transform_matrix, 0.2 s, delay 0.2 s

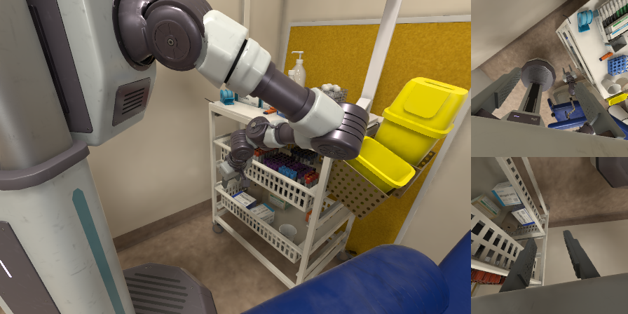R 380 -243 574, 41 22 -89, -71 69 -16, 50. L 499 -54 1145, 0 0 -100, 0 -100 0, 104. Camera -340 -365 1064, 88 13 -46, 16 -99 2
right matrix: -0.574 -0.711 0.405 0.380 -0.696 0.685 0.216 -0.243 -0.432 -0.158 -0.888 0.574; gripper: 0.050
left matrix: 1.000 0.000 -0.002 0.499 0.000 -1.000 0.002 -0.054 -0.002 -0.002 -1.000 1.145; gripper: 0.104

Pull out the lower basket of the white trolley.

right matrix: -0.612 -0.666 0.427 0.398 -0.762 0.641 -0.092 -0.259 -0.212 -0.382 -0.900 0.493
left matrix: 1.000 0.000 -0.001 0.499 0.000 -1.000 0.001 -0.054 -0.001 -0.001 -1.000 1.145
